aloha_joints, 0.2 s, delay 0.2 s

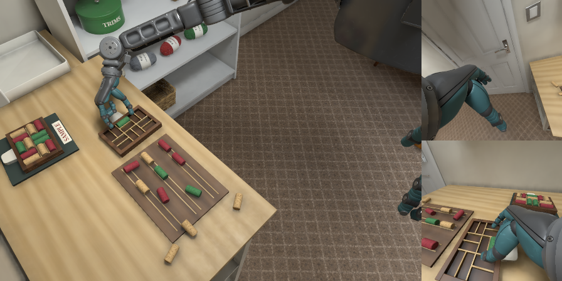R joints -8 58 15 54 109 -60 -31, 425 -668 52, 13 55 -83, 97 -25 -1, 44, tips 15 6 124, 15 87 126, 6 43 73, -10 40 65. L joints 99 33 -71 114 67 -102 88, 493 54 454, 5 -11 -99, -98 -19 -3, 96, tips 15 12 123, 21 -106 124, 4 -106 125, -13 -107 122. Torso joints 506. Base. Camera 808 -76 817, -49 -30 -82, -52 85 -1
[1.734, 0.570, -1.247, 1.994, 1.173, -1.788, 1.531, 1.00, 0.015, 0.012, 0.123, 0.021, -0.106, 0.124, 0.004, -0.106, 0.125, -0.013, -0.107, 0.122, -0.132, 1.010, 0.268, 0.950, 1.901, -1.046, -0.546, 0.46, 0.015, 0.006, 0.124, 0.015, 0.087, 0.126, 0.006, 0.043, 0.073, -0.010, 0.040, 0.065, 0.506, 0.000, 0.000, 0.000]

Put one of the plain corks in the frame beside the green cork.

[1.733, 0.570, -1.248, 1.995, 1.172, -1.788, 1.532, 1.00, 0.015, 0.012, 0.123, 0.021, -0.106, 0.124, 0.004, -0.106, 0.125, -0.013, -0.107, 0.122, -0.506, 1.028, 0.384, 1.385, 1.771, -0.626, 0.005, 0.46, 0.015, 0.006, 0.124, 0.015, 0.088, 0.125, 0.006, 0.043, 0.073, -0.010, 0.040, 0.066, 0.507, 0.000, 0.000, 0.000]
